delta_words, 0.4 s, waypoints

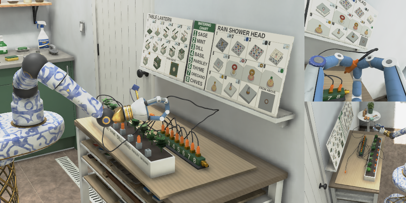R 64 493 1475, 97 -17 15, 17 15 -97, 7, tips 0 -14 132, 7 8 131, -5 8 131. Base. Camera 1623, 0 31 95, 100 0 0

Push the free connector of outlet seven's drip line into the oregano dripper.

R left 53 down 59 near 48 tipnear 13 ccw 12 tipleft 1 close 7t500518488i483487483m516486483 B500500500
